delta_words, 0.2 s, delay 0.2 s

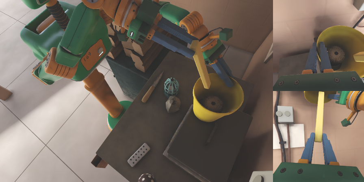R 78 284 250, 84 43 -34, 43 -13 89, 21. L 236 487 264, 54 58 -62, -70 -10 -71, 8. Camera 870, -13 88 46, 99 15 0

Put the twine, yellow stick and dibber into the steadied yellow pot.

R right 12 down 36 away 2 tipaway 1 tipleft 2 close 6 L right 1 down 1 tipaway 0 close 3
